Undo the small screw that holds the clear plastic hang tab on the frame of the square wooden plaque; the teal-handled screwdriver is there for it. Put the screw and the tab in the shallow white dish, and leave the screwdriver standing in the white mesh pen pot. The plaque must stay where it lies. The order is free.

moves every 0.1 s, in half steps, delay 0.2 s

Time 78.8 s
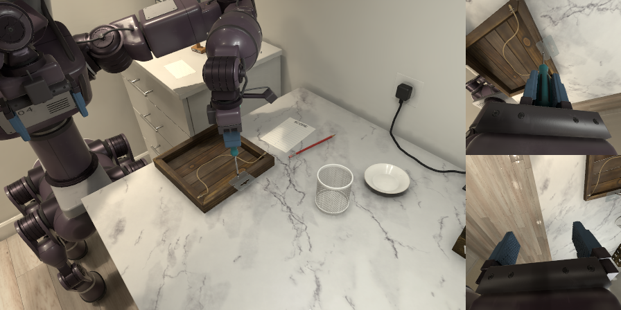C541 R407589379500600499582500558094e348581331 L484637414500600500513500401022e494586501

L500504500500386500500
L502504500500386502500
L502504500498388502500
L500504500500388500500
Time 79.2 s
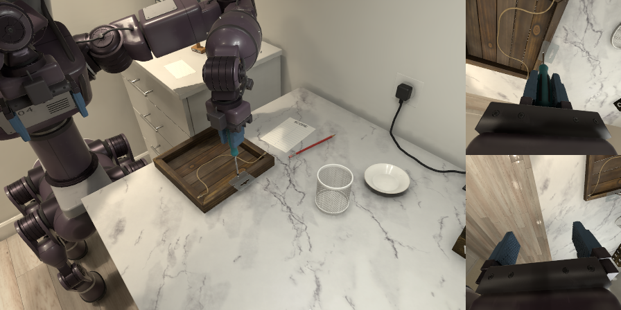C541 R407589379500600499582500558094e348582331 L484637414501600500583499444022e494586501

L500504500500386500500
L500504500500386502500e500494498
L502504500498386502500
L500504500498386500500
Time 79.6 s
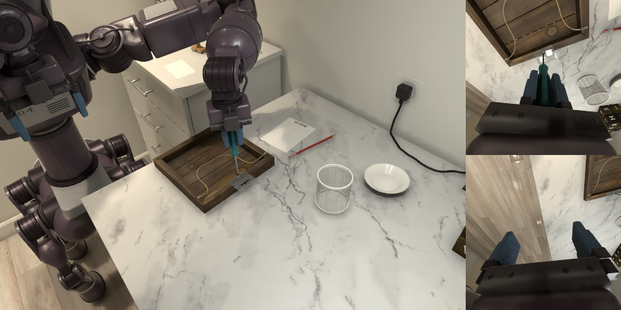C541 R407589379500600499582500558094e348582331 L484637414501600500597499523022e494586501

L500504500498386500500
L500504500498388500500
L502504500498388502500
L500504500498386502500e498492502
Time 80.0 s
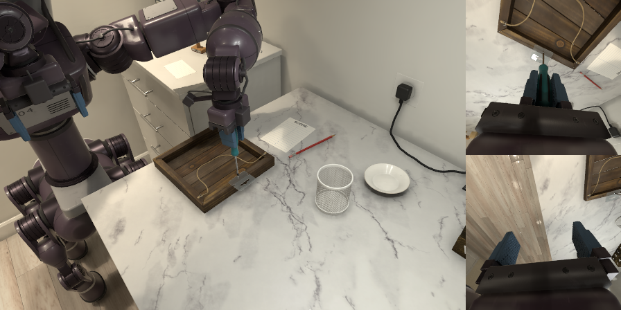C541 R407589379500600499582500558094e348582330 L484637414501600500548500588022e494585501

L500504500498386500500
L500504500500388500500
L500504500500388502500
L500504502498386500500
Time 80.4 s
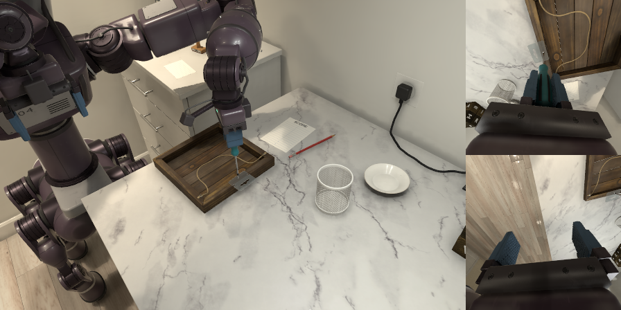C541 R407589379500600499582500558094e348582331 L484637414501600500467500594022e493584501

L500504502498394500500
L500504500500434500500
L500504500500474500500
hold
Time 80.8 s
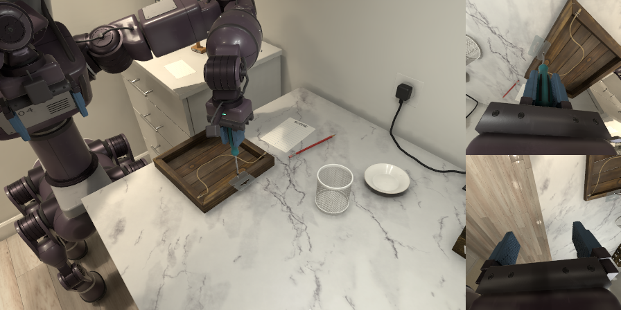C541 R407589379500600499582500558094e348582331 L484636415500600500411500545022e493585502

hold
L500500500
L500496500500508500500
L500496500500542500500
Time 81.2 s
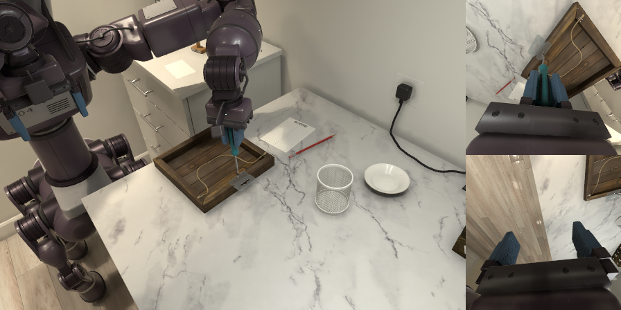C541 R407589379500600499582500558094e348582331 L484636415500600500408501540022e493585502

L500496500500576500500
L502500500502594500500e500496500
L502500498502598500500
L500500498500598500500
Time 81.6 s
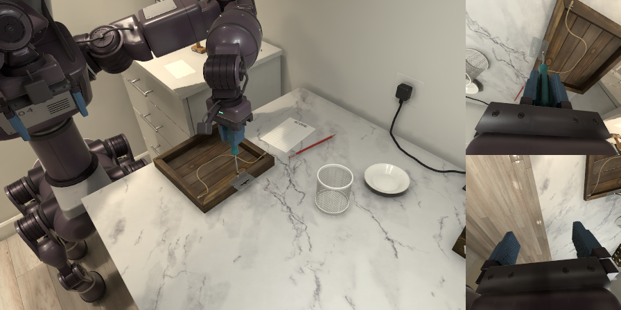C541 R407589379500600499582500558094e348582331 L484636415500600499431501572022e493585502

L500502500500598500500
L500502500500598500500
L500500498502598500500
L500500498502598500500
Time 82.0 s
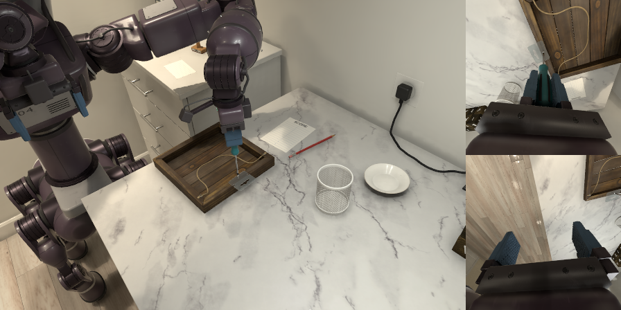C541 R407589379500600499582500558094e348582331 L484636414500600499497501600022e493585502

L500500500500596500500e500498498
L498500500500596500500
L498498500500598498500
L500502500500598500500
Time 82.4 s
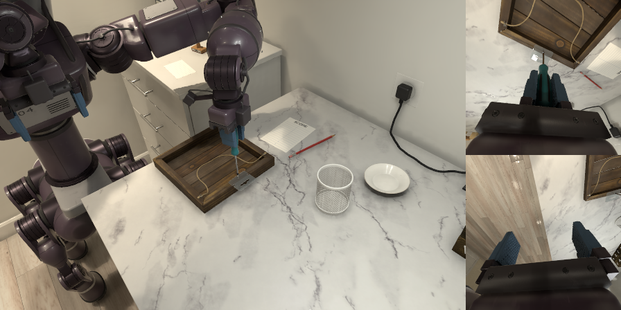C541 R407589379500600499582500558094e348582331 L484636414500600500564500577022e494585501

L500502500500598500500e500498498
L500500500500598500500
L498498500500592498500
L500504500502558500500
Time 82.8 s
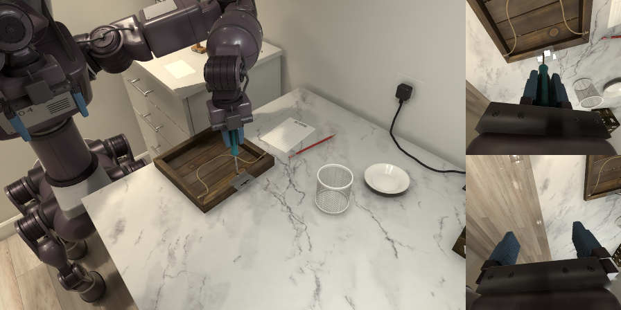C541 R407589379500600499582500558094e348582331 L484636414500600500599500513022e493585501

L500508500
L500508500500502500500
hold
L500504500500500500500
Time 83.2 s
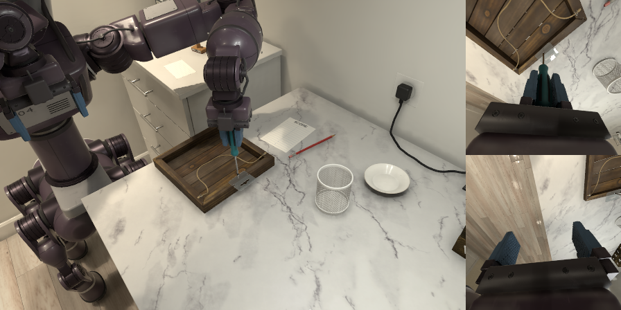C541 R407589379500600499582500558094e348582331 L484636414500600500598500479022e494586501

hold
L500504500500492500500
L500504500500454500500
L500504500500416500500
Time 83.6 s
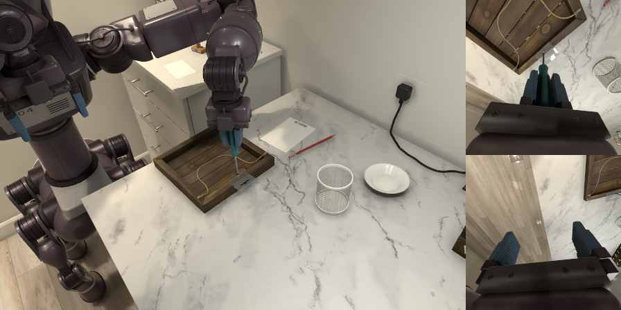C541 R407589379500600499582500558094e348582331 L484636414500600500598500479022e494586501

L502504500500396500500e500494498
L502504500498392502500
L502504502498390500500
L500504500500390500500
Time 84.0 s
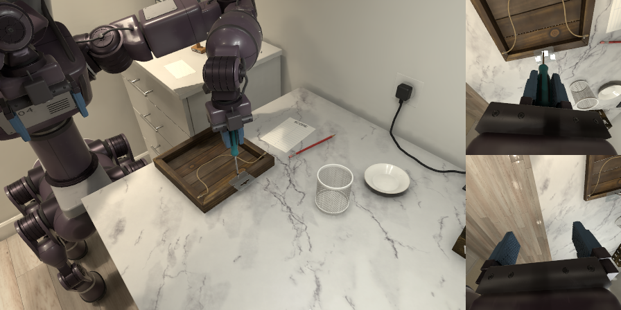C541 R407589379500600499582500558094e348582331 L484636414500600500592500539022e494585501

L500504500500392500500
L500504500498392500500
L500504502498392500500
L500504502500398502500e499492504
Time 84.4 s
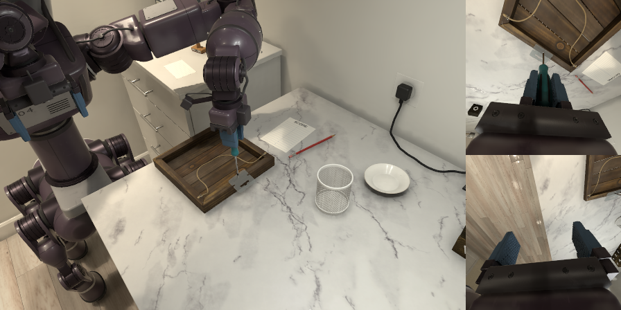C541 R407589379500600499582500558094e348582330 L484636414501600500537500593022e494585501

L500504500500434502500
L500504500
hold
hold
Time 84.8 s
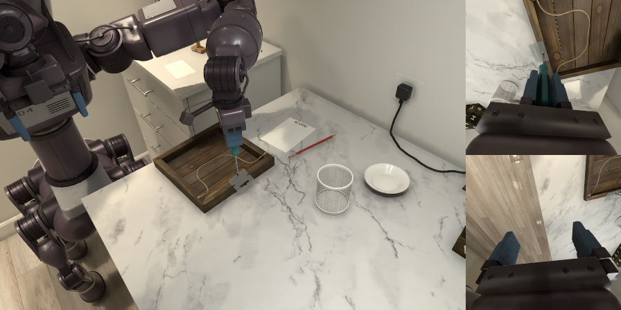C541 R407589379500600499582500558094e348582331 L484636414500600500480500598022e493584501

L500488500
L502470500
L520450487503500495500
L541442474508502490500
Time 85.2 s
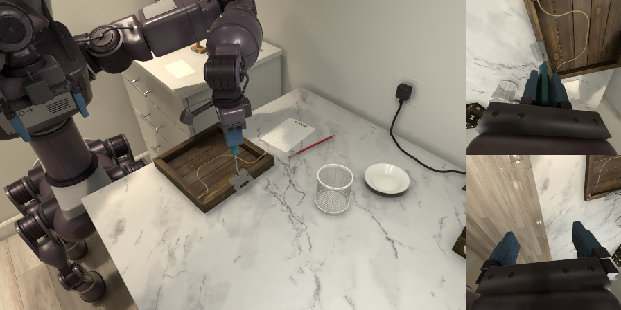C541 R407589379500600499582500558094e348582331 L484635414500600500479500598022e493584501

L565446461511504487500
L584454453515504482500
L591460447516506480500
L592468445516506480500
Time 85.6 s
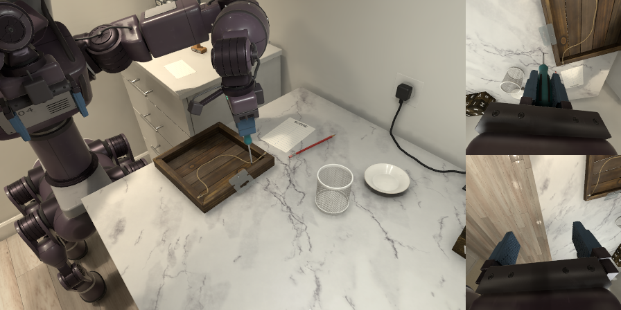C541 R407589379500600499582500558094e348582331 L495623408507600506481495598022e495585494

L594482444516506478500e498502416
L596494444516506478500e494500417
L591500447514506479500e490502420
L581506451514506480500
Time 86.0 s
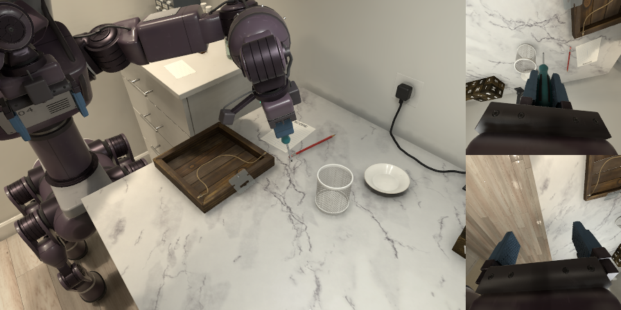C541 R407589379500600499582500558094e348581331 L515617396522596517484486598022e495587476

L564506463511504483500
L542506476506504489500
L522502487
L507502496
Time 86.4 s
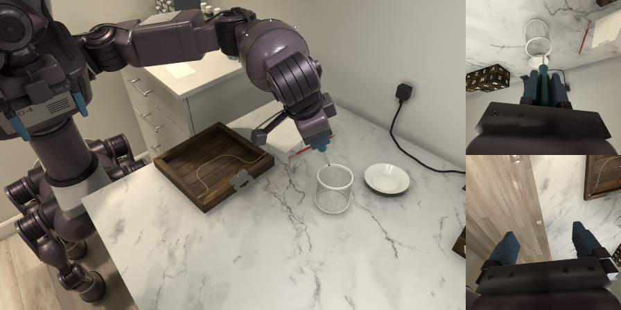C541 R407589379500600499582500558094e348581331 L530618387533591525485479597022e493587460

L502500500500500498500
hold
L500504500
L502516502502500500500
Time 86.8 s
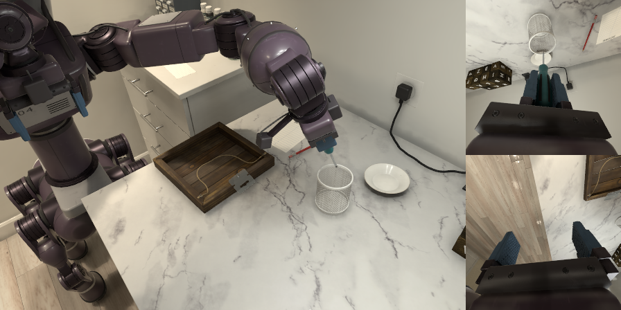C541 R407589379500600499582500558094e348581331 L532618386535590525486479597022e492588458

L505534505502500498500
L510558506503502495500
L512578510503502495500
L514588509503502495500e504530507
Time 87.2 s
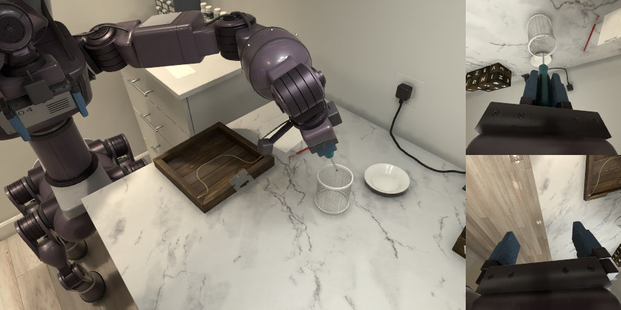C541 R407589379500600499582500558094e348581331 L533623386537590525486478597022e493589458

L514586509505502495500e503528503
L510568508503502495500
L508552507501500496500
L505536505502500498500
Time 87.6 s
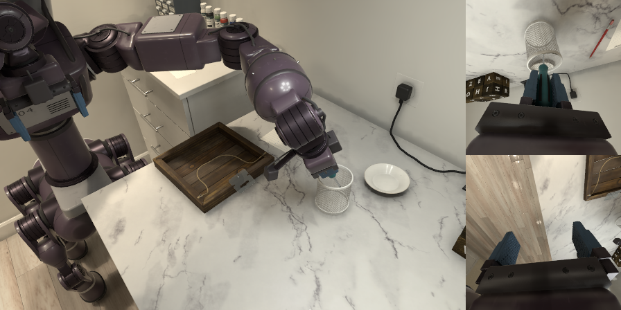C541 R407589379500600499582500558094e348582331 L536642388540587528486476596022e494596460

L503526503
L502516502
hold
hold
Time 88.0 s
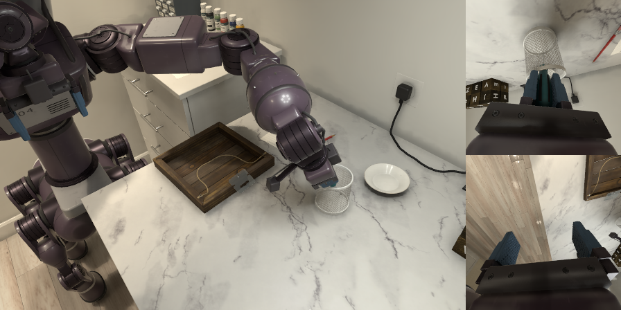C541 R407589379500600499582500558094e348582331 L537649389542586528486475596022e494600460

hold
L500500500500500500522
hold
hold
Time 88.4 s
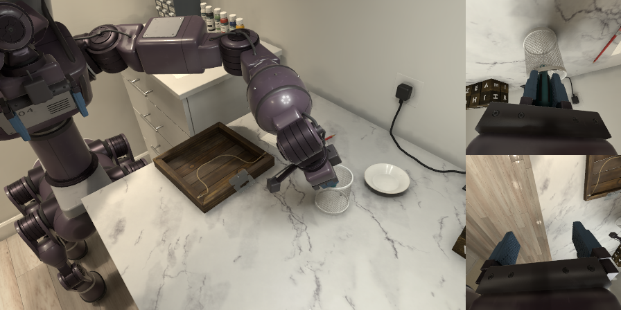C541 R407589379500600499582500558094e348582331 L537649389542586528486475596022e494600460

hold
hold
hold
L498498498
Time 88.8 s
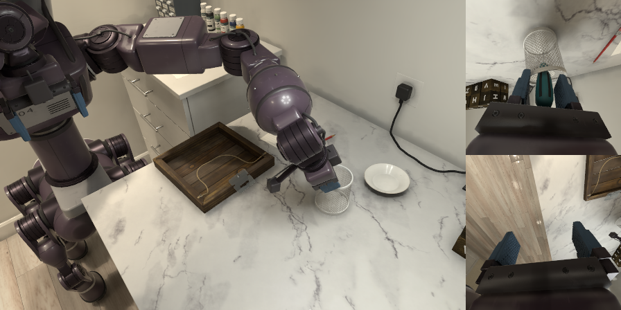C541 R407589379500600499582500558094e348582330 L537650389542586528486475596044e494600460

L493488495
L488472490
L478452484
L467438481500502500530
L457438483498506502500e498470500
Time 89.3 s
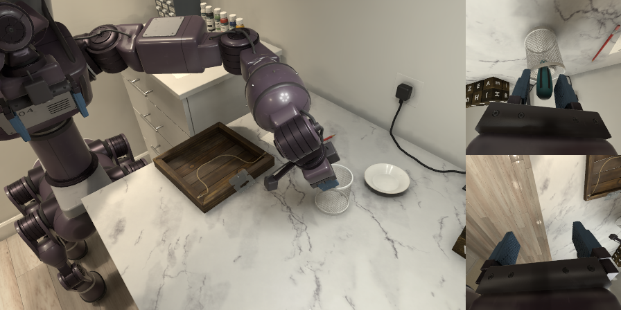C541 R407589379500600499582500558094e348582330 L535645388542586528486475596044e494599459

L453448492497512507500e501472514
L452476507494522511500e508484535
L453506521493528516500e512494555
L455522528494532518500
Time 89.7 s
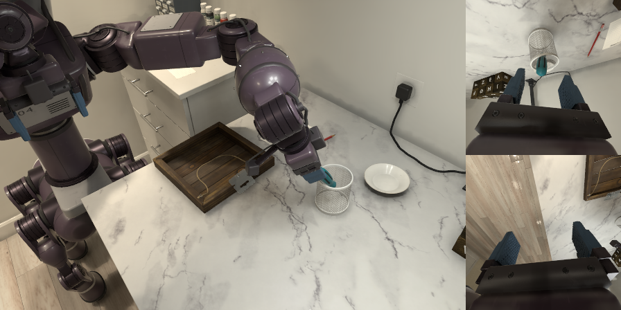C541 R407589379500600499582500558094e348581331 L525633385541588524494477597068e493593460

L455522528494532518500
L454522531496532517500
L454528531496532519500
L454532531498532519500
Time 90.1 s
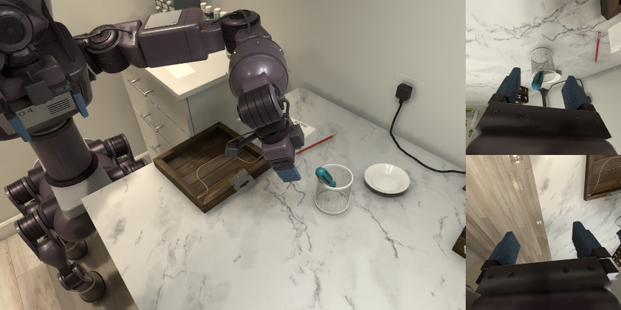C541 R407589379500600499582500558094e348582330 L515637391534593511519482597074e496593472

L452532533500532518500
L450532534500532520500
L450534534500532520500
L452536533500532520500
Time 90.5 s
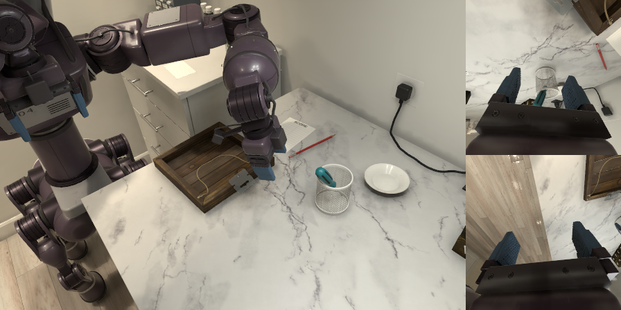C541 R407589379500600499582500558094e348582330 L505643398522597503544487589074e496593483

L452536533500530518500
L456540530500530518500
L463546527502528516500
L477544517503520512500e499504506
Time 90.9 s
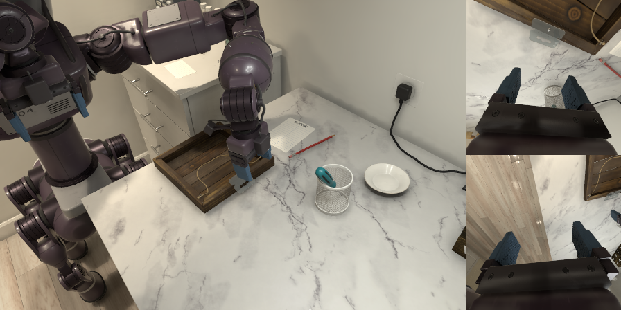C541 R407589379500600499582500558094e348582330 L494651405509600499565495576074e496593491

L489536507502512508500
L498518500501506504500
hold
hold
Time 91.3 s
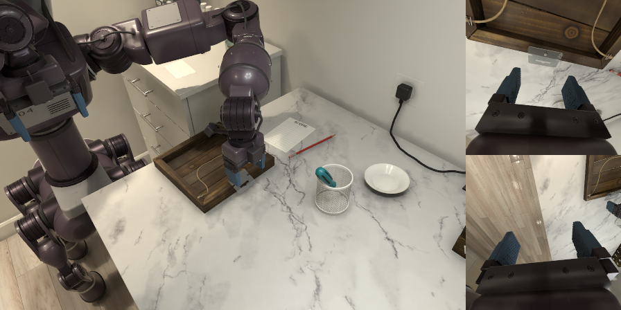C541 R407589379500600499582500558094e348582330 L490660408501600500575500566074e496594494

L500502500
hold
hold
L500514498
L499528496
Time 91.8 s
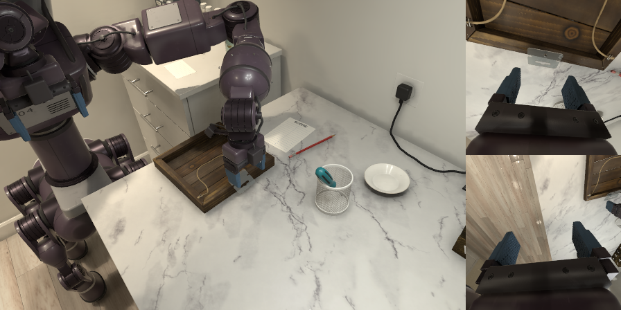C541 R407589379500600499582500558094e348582331 L490660408500600500575500566074e496594494

L500538498
L500538498
L500534498
L500530500
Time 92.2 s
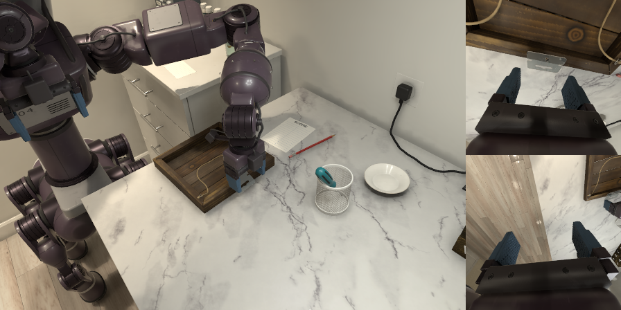C541 R407589379500600499582500558094e348582330 L490665408500600500575500566074e496597492

L500518500
hold
hold
L500500500500500500497
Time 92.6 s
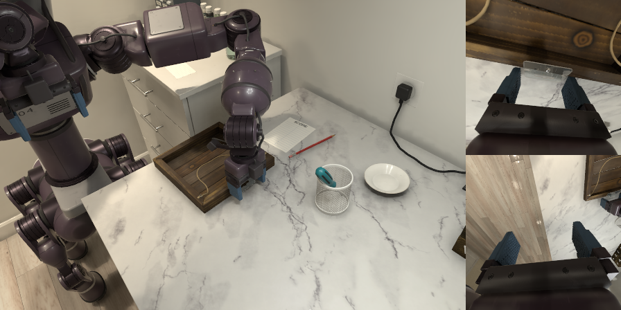C541 R407589379500600499582500558094e348582330 L490671408500600500575500566074e496600491

hold
hold
hold
L500500500500500500497
hold
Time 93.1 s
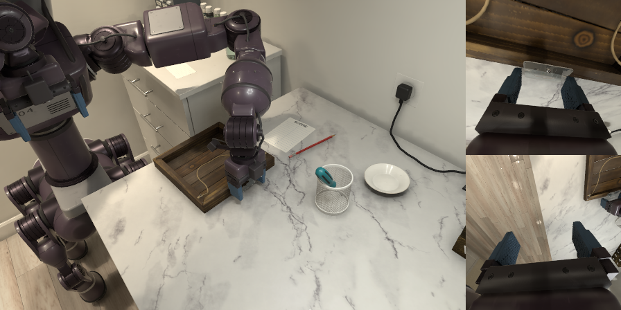C541 R407589379500600499582500558094e348582330 L490671408500600500575500566071e496600491

L500500500500500500497
hold
L500500500500500500497
L500500500
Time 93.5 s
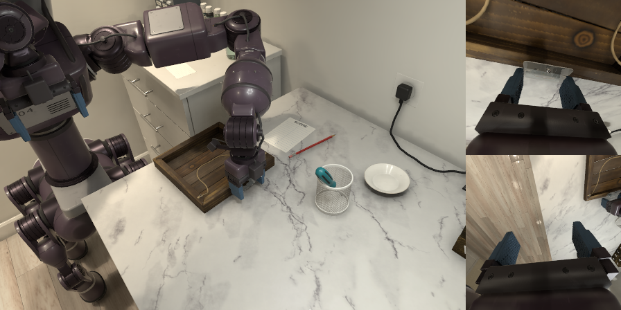C541 R407589379500600499582500558094e348582330 L490671408500600500575500566065e496600491

L500500500500500500497
hold
L500500500500500500497
hold
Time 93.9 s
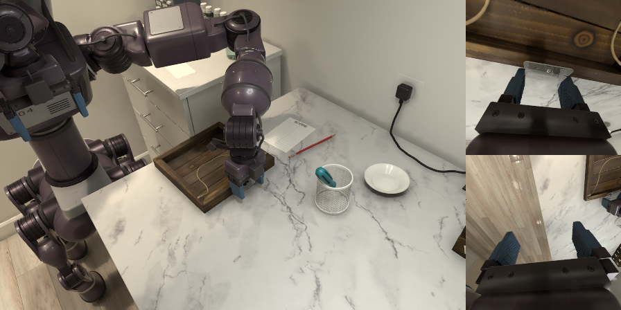C541 R407589379500600499582500558094e348582330 L490671408500600500575500566060e496600491

hold
L500500500500500500497
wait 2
L500488500
L500476500
L500462500498500498500
L505454503
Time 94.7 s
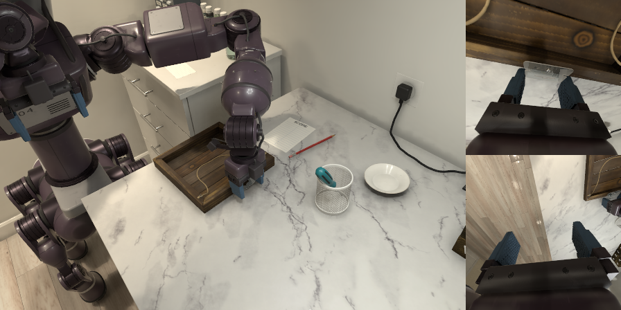C541 R407589379500600499582500558094e348582330 L490671408500600500575500566060e496599491

L531452511495496495500
L558456522490494490500
L579466532487494489500
L590474535487494489500
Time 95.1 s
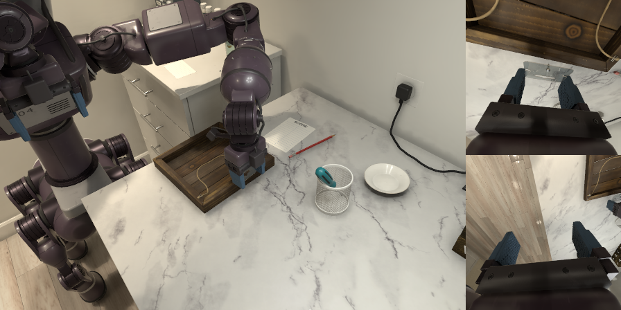C541 R407589379500600499582500558094e348582331 L493661409502600498574500567060e496595495

L597480532487492487500
L600482527486492485500
L601486521486492483500
L602490514486492483500e495488513
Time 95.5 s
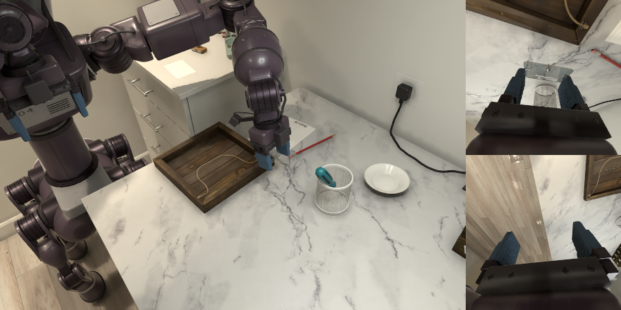C541 R407589379500600499582500558094e348582330 L511655415511599488571500571060e493589505

L604492508484492481500e498494502
L605492501483490479500
L604496499483490479500
L605498495485490481500
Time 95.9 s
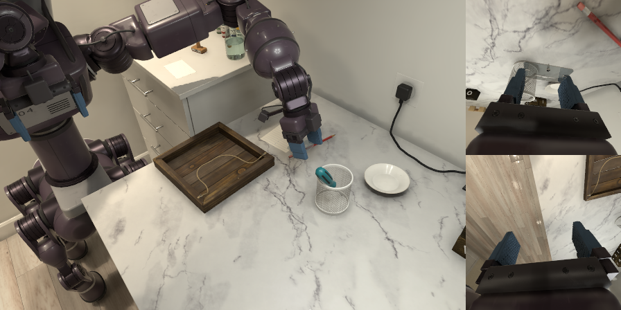C541 R407589379500600499582500558094e348582330 L534653419525595479566500575060e492586508

L604502487485492481500
L601506475486492483500
L597512464488492484500
L590514453491494486500
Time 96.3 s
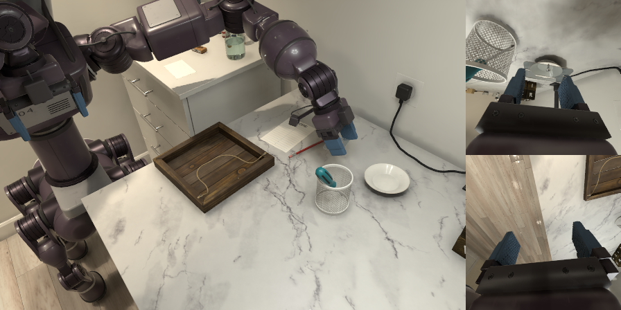C541 R407589379500600499582500558094e348582330 L556653417539587471561500579060e494591503

L577516450491496488500e508544418
L567516452492496490500
L549510464494496491500
L531510475496496493500
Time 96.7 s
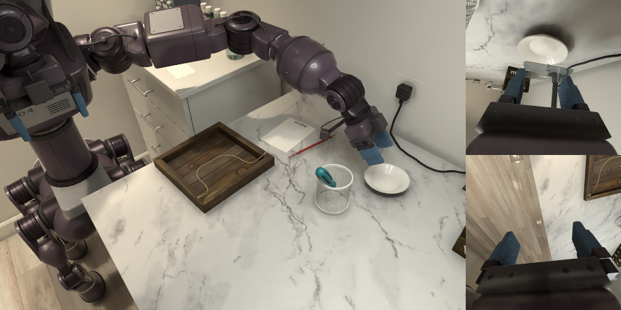C541 R407589379500600499582500558094e348582331 L576656409549581466557500582060e496601489

L515506486
hold
hold
hold
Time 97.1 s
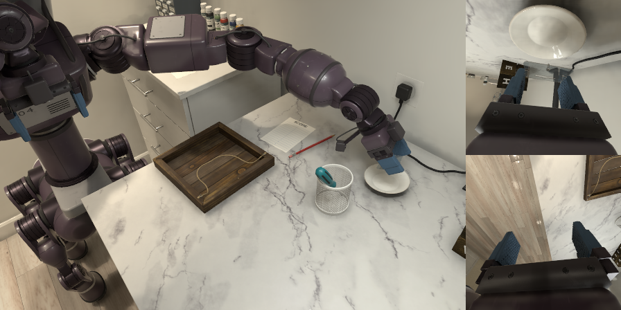C541 R407589379500600499582500558094e348582331 L584658403553577465555500583060e496606478

hold
L500518498
L499532496500500498500
L499542496
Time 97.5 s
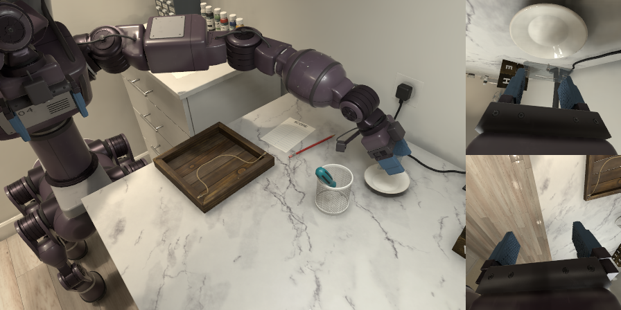C541 R407589379500600499582500558094e348582330 L584657403553577465555500583060e496606478

L501544496
L501538496
L500528498
L498516500
